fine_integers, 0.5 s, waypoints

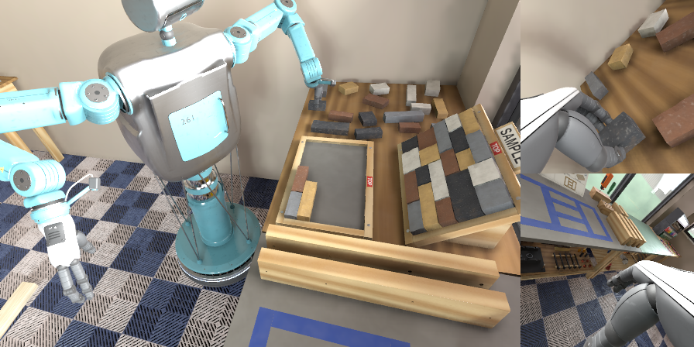R 380 -475 164, 0 -1 -100, 91 -42 0, 96, tips 15 -12 123, 21 106 124, 4 106 125. L 195 546 47, 0 -1 -100, 51 -86 0, 31, tips 15 -24 124, 22 -69 125, 4 -70 125. Base. Camera 919 -395 715, -58 46 -67, 68 72 -10
37994,-47458,16398,26453,16851,-23,9600,1502,-1201,12308,2122,10563,12425,404,10632,12533,19487,54600,4654,30234,8342,-59,3060,1540,-2410,12399,2156,-6936,12539,419,-7004,12496,0,0,0

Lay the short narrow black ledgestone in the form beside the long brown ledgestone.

38018,-47462,16375,26456,16853,-24,9600,1500,-1198,12309,2123,10560,12426,403,10630,12534,27798,48866,8598,30386,5635,-1085,1562,1751,-5026,11527,2000,-5139,12011,438,-5999,12176,11,-25,-1
